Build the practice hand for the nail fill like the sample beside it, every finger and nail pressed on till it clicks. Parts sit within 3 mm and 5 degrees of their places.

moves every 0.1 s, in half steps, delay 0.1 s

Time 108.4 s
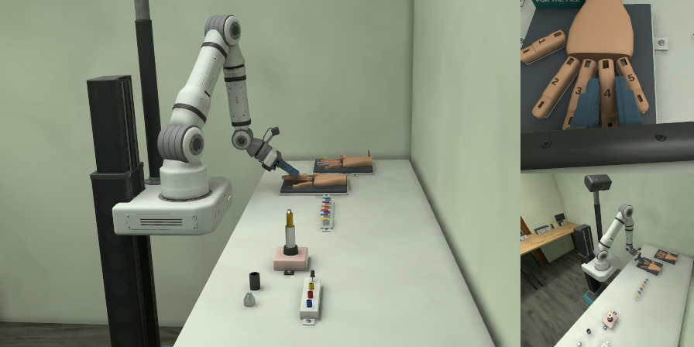C514 R532628752580560499499500400015e475502736

R513506500
R508506499
R504508501
R502508499
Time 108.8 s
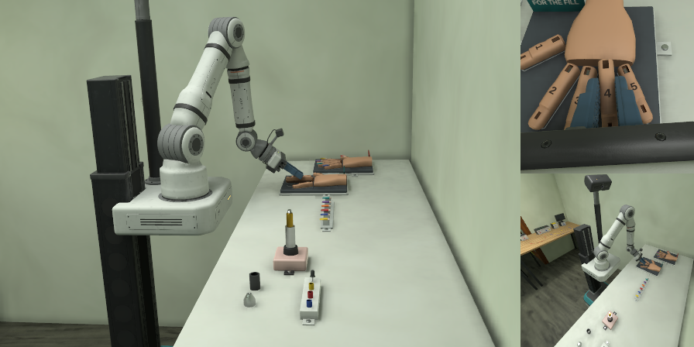C514 R534630752580560499499500400015e477504736

R500506500
R500508500
R500510500
R500512500
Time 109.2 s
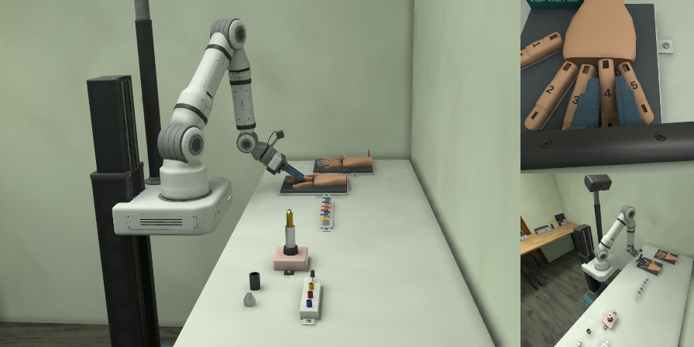C514 R534632752580560500499500400015e478505738

R500512500
R500512500
R500514500
R500514500
